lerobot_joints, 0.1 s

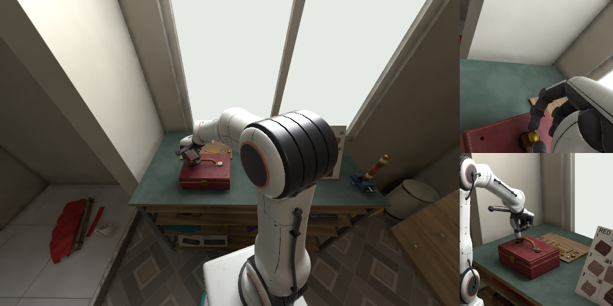R joints -10 8 115 16 24 -37, 629 151 123, 2 1 -100, 93 37 3, 2, tips 15 49 155, 36 81 158, 9 63 99, -14 59 88, -31 58 79. Torso joints 496. Base. Camera 20 132 708, 70 -22 -67, -30 -95 0
{"j1.pos": -9.8, "j2.pos": 7.9, "j3.pos": 115.0, "j4.pos": 16.3, "j5.pos": 23.9, "j6.pos": -36.6, "grip.pos": 1, "thumb_x.pos": 14.8, "thumb_y.pos": 49.0, "thumb_z.pos": 155.0, "index_x.pos": 35.6, "index_y.pos": 81.2, "index_z.pos": 158.4, "middle_x.pos": 8.9, "middle_y.pos": 63.3, "middle_z.pos": 99.0, "ring_x.pos": -13.9, "ring_y.pos": 58.6, "ring_z.pos": 88.2, "little_x.pos": -30.9, "little_y.pos": 58.0, "little_z.pos": 79.0, "t1.pos": 495.7, "forward.pos": 0.0, "left.pos": 0.0, "turn_left.pos": 0.0}

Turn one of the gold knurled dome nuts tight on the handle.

{"j1.pos": -9.6, "j2.pos": 8.0, "j3.pos": 115.0, "j4.pos": 16.6, "j5.pos": 23.9, "j6.pos": -36.9, "grip.pos": 0, "thumb_x.pos": 22.8, "thumb_y.pos": 52.5, "thumb_z.pos": 152.0, "index_x.pos": 29.5, "index_y.pos": 77.2, "index_z.pos": 154.4, "middle_x.pos": 8.9, "middle_y.pos": 63.3, "middle_z.pos": 98.5, "ring_x.pos": -14.0, "ring_y.pos": 58.6, "ring_z.pos": 87.9, "little_x.pos": -30.3, "little_y.pos": 58.0, "little_z.pos": 78.6, "t1.pos": 495.7, "forward.pos": 0.0, "left.pos": 0.0, "turn_left.pos": 0.0}
